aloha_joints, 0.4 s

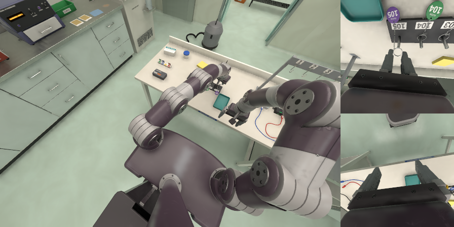R joints -11 13 29 105 0 32 11, 398 -122 147, 0 0 -100, 0 100 0, 94. L joints -15 75 4 38 0 32 0, 724 14 79, 49 -13 -86, 25 97 0, 24. Torso joints 761. Camera -4 32 766, 37 23 -90, 53 -85 0
[-0.257, 1.316, 0.071, 0.669, 0.000, 0.552, 0.006, 0.26, -0.195, 0.230, 0.512, 1.838, 0.004, 0.561, 0.191, 1.00, 0.761]

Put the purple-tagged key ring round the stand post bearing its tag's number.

[-0.256, 1.355, 0.064, 0.642, 0.001, 0.547, 0.005, 0.23, -0.195, 0.230, 0.512, 1.837, 0.004, 0.561, 0.191, 1.00, 0.761]
